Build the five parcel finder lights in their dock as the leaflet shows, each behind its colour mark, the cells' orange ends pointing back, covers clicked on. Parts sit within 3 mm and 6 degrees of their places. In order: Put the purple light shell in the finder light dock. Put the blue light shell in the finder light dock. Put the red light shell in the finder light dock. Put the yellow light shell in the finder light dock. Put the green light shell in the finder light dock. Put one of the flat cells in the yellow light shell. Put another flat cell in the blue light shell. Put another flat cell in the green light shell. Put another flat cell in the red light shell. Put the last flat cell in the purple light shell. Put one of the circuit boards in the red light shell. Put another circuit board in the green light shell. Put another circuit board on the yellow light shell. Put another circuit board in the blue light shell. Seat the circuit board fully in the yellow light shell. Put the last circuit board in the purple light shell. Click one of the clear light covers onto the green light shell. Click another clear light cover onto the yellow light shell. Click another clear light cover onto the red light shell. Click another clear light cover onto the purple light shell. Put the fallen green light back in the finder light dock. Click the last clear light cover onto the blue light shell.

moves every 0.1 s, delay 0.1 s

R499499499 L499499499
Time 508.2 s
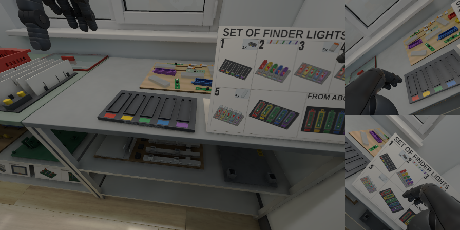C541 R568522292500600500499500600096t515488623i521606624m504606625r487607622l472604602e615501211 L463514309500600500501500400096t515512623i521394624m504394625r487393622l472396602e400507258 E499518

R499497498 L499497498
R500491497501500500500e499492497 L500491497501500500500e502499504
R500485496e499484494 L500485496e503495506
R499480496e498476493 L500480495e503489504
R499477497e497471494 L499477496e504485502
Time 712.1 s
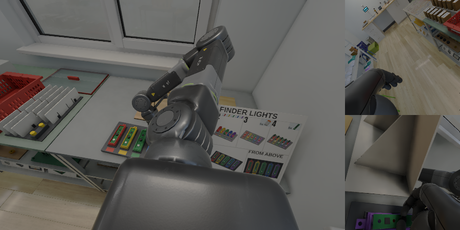C547 R498643334500600501576500435003t518534607i519557609m507545564r490542557l479542552e533548364 L369525217500600500599500485096t515512623i521394624m504394625r487393622l472396602e413529158 E419547

R500505497t500504498i501495497
Rt500503498
Ri501496498m500499502r500500501l500499501
Ri500496498m500499503r500499502l500499502
R500499500
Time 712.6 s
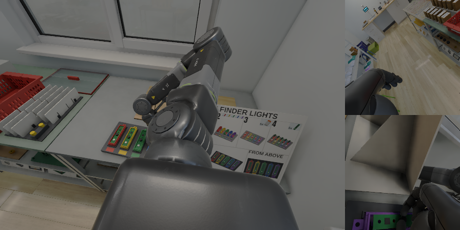C547 R498645334500600500575500434002t518534606i519557609m507544565r490542558l478541553e533549364 L369525217500600500599500485096t515512623i521394624m504394625r487393622l472396602e413529158 E419547

R500501501m500500502r500499502
R500503500
R500504500
R500505499500500501500
R500505499
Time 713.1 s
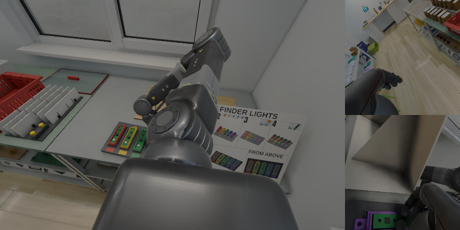C547 R498646334500600500575500434002t518534606i518557609m507544567r490541560l478541554e532549364 L369525217500600500599500485096t515512623i521394624m504394625r487393622l472396602e413529158 E419547

R500504499
R500502499
hold
hold
R500498499t500503499i501494497
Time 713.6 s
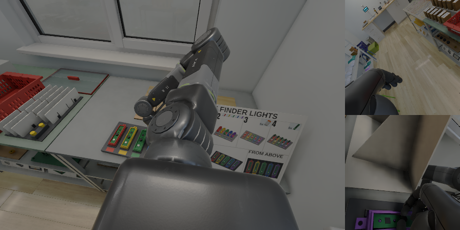C547 R498648334499600500575501434002t518534606i518557609m507544567r490541560l478541554e531549364 L369525217500600500599500485096t515512623i521394624m504394625r487393622l472396602e413529158 E419547

R500496499m500500499r500501499
R499494499m500500498r500501498l500500499
R499492499i501495497
R500493499t500503499i501496498m499500500
R500495499m500500501r500500501l501500501
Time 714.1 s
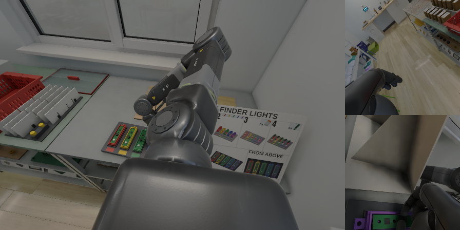C547 R498645334499600500575500434002t518533607i518557609m507544566r490542558l478541553e533548364 L369525217500600500599500485096t515512623i521394624m504394625r487393622l472396602e413529158 E419547

Rm500500502
hold
hold
R500500500500501499500
R500501500501502499500
R501503500
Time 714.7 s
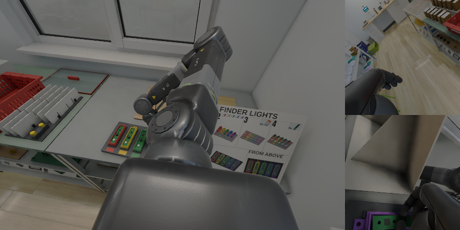C547 R498645334500600500574500433002t517533607i519557609m507544567r490542560l479541554e533548364 L369525217500600500599500485096t515512623i521394624m504394625r487393622l472396602e413529158 E419547

R500505500
R500505499
R500504499
R500502499
R500502499
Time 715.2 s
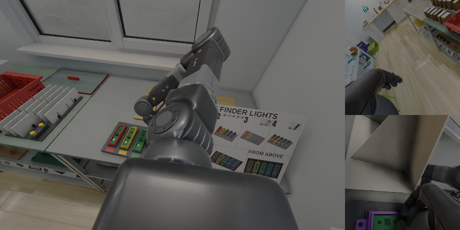C547 R498647334500600501574500432002t517533607i519557609m507544567r490542560l479541554e531549364 L369525217500600500599500485096t515512623i521394624m504394625r487393622l472396602e413529158 E419547

hold
hold
hold
Rt500502499i500498499
Rt500499500i500499500
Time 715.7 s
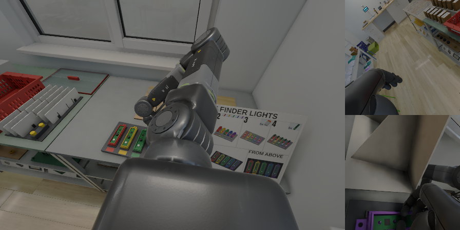C547 R498648334500600501574500432002t517533607i519556608m507544567r490542560l479541554e531549364 L369525217500600500599500485096t515512623i521394624m504394625r487393622l472396602e413529158 E419547

Ri500501500
Rt500498500i500502500
Rt500497500i500503500
Rt500497500i499504500
Rt500496500i499508500m500500503r500500502l500500502
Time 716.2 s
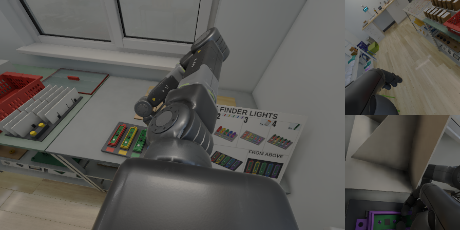C547 R498648334500600501574500432007t517530607i518559608m507544568r490542560l479541554e531549364 L369525217500600500599500485096t515512623i521394624m504394625r487393622l472396602e413529158 E419547

Ri499508500m500499504r500500503
Rt500497500i499505500m500499505
Ri499500500r500500502l500500502
R499492500t499491499i499505500m500500502r500500502
R499480500t499486500i499510500m500500502l500500502
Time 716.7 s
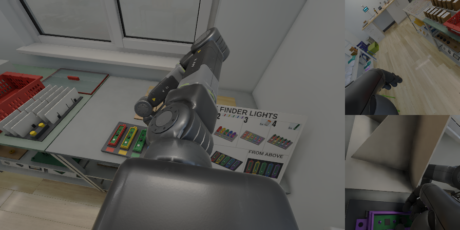C547 R498647334500600501574500432015t517525607i517566608m507543573r490542563l478541557e532549364 L369525217500600500599500485096t515512623i521394624m504394625r487393622l472396602e413529158 E419547

R503474508500503500500t499491500r500500502e521491490
R510476523500508499500t499498500r500499501l500499501
R517483539500513499500r500499501
R524491549500518500500l500499501
R531497551500521500500r500499501e525488484
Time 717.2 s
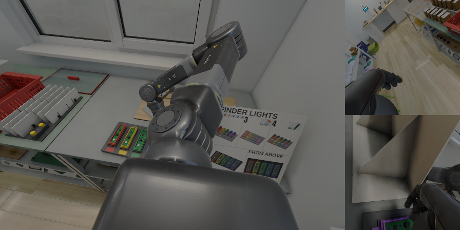C547 R506637351501600500558500418027t516518606i516576608m507543574r490541565l478539559e544542358 L369525217500600500599500485096t515512623i521394624m504394625r487393622l472396602e413529158 E419547

R538499548500523500500e522492485
R544499541500523500500l501500501e521494485
R550499533501524500500e521495484
R554499524501524500500e522496482
R557499515501523500500e522497481
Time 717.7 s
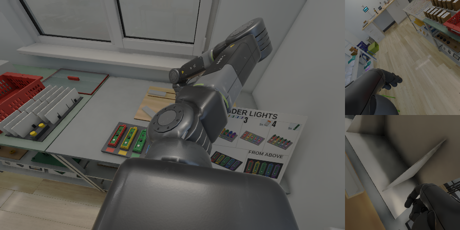C547 R528638368500600500523500403027t516518606i516576608m507543574r490540566l479539560e555539349 L368525217500600500599500485096t515512623i521394624m504394625r487393622l472396602e413529158 E419547

R559500507500522500500e522499480
R560503499500521500500e523502478
R554508494500519500500e520507481
R544514491501515500500e516511486
R531518492501510499500e511514492
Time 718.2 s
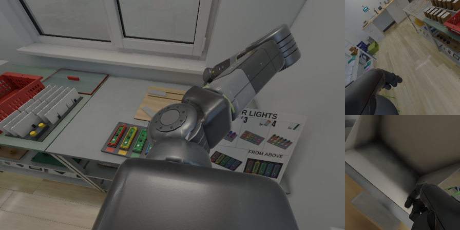C547 R556641368499600500488500401027t516518606i516576608m507543574r490540566l479539560e565541339 L368525217500600500599500485096t515512623i521394624m504394625r487393622l472396602e413529158 E419547

R516520495500505499500
R505515498
R500507500
hold
hold
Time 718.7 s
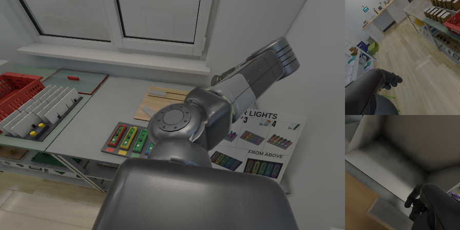C548 R561648367500600500484500401027t516518606i516576608m507543574r490540566l479539560e566546339 L368525217500600500599500485096t515512623i521394624m504394625r487393622l472396602e413529158 E419547

hold
hold
hold
R498499499
hold
R498498499
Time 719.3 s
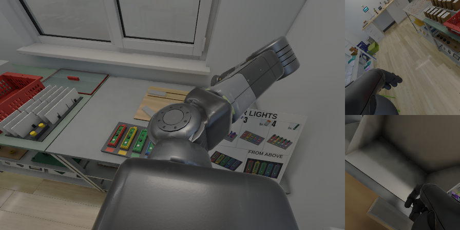C547 R560648367500600500484500401027t516518606i516576608m507543574r490540566l479539560e566546339 L368525217500600500599500485096t515512623i521394624m504394625r487393622l472396602e413529158 E419547

hold
hold
hold
R499503500
R499506499
R499507499
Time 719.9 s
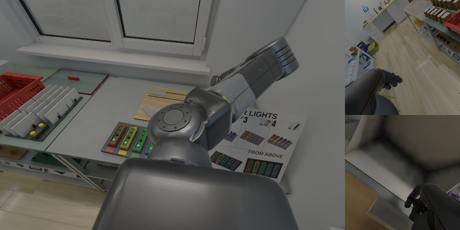C547 R560649367500600500484500401027t516518606i516576608m507543574r490540566l479539560e566547340 L368525217500600500599500485096t515512623i521394624m504394625r487393622l472396602e413529158 E419547

R499506499
R499504499
hold
R499500499
Rt500502500i500497500
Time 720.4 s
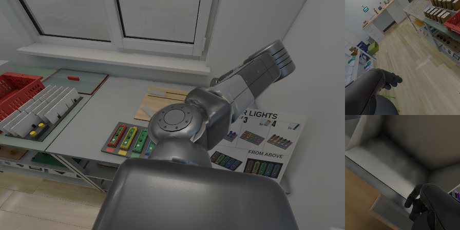C547 R560652367500600500484500401027t516518606i516576608m507543574r490540566l479539560e566548340 L368525217500600500599500485096t515512623i521394624m504394625r487393622l472396602e413529158 E419547

R499499500t501505500i501495500
Ri500495500
Ri501495500
Ri500495500
Ri500499500
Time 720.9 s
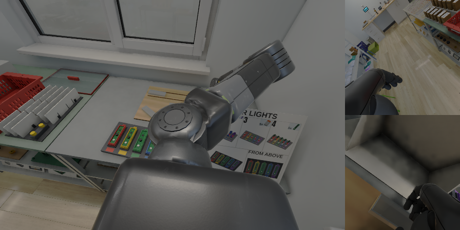C547 R560652367500600500484500401019t517522607i517569608m507543574r490540566l479539560e566548341 L368525217500600500599500485096t515512623i521394624m504394625r487393622l472396602e413529158 E419547

Ri501498499m500500499l500500499
Rt500502499i501497498m500500497r500500498l500500498
R499499499500501500500t500504499i501494498r500500497l500500497
Ri500495499m500500497r500500497
Ri500494499m500500497r500500497l500500498
Ri501494498m500500497l500501498
Rt500505498i501493498m500500497r500501498l500501498
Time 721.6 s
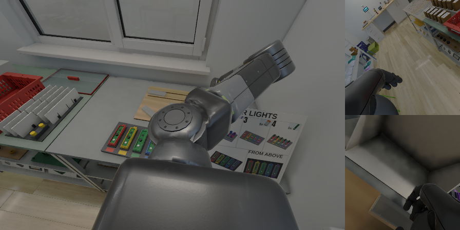C547 R560652367500600500483500401019t517522607i517569608m507543570r490540562l479540556e566548340 L368525217500600500599500485096t515512623i521394624m504394625r487393622l472396602e413529158 E419547

hold
R499492499t500506498i501492497m500501498r500501498l500501498
R499480500t501507498i502491497m500501498r500501497
R492471505500497500500t501509497i502490496m500500497l500501498
R478469515500493499500
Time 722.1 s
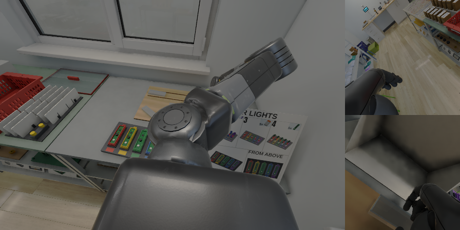C548 R560647367500600500483500401019t517523607i517569608m507544566r490541559l478541553e566544339 L368525217500600500599500485096t515512623i521394624m504394625r487393622l472396602e413529158 E419547

R463475525500488499500i501489496m500501498r499501498l500500498e481490517
R453483531500484499500e474500526
R448491532500482499500e469505529
R444496530500480499500e465509530
R441498524501478498500e463511529
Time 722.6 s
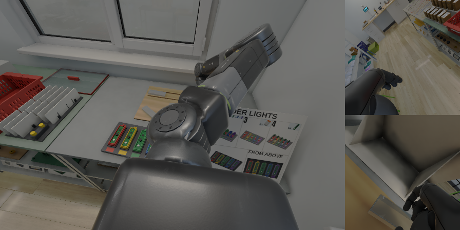C548 R537638383501600500512500401019t517522607i517568608m507545564r490542557l478541551e552543352 L368525217500600500599500485096t515512623i521394624m504394625r487393622l472396602e413529158 E419547

R440499518501477498500e464512525
R439499510501475498500e465513522
R437499503501474499500e466514519
R438499492501473499500e470514515
R440499481501472499500
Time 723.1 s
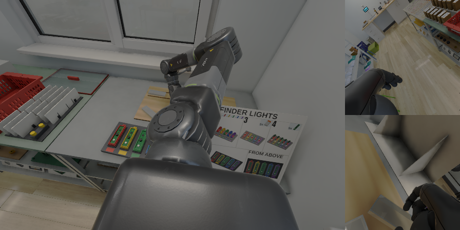C548 R509638388504600502550500413019t517522607i517568608m507545564r490542557l478541551e535550363 L369525216500600500599500485096t515512623i521394624m504394625r487393622l472396602e413529157 E419547

R445498471502472499500
R451499462502474499500
R456499455501476499500
R460499450501477499500
R465499447501479500500
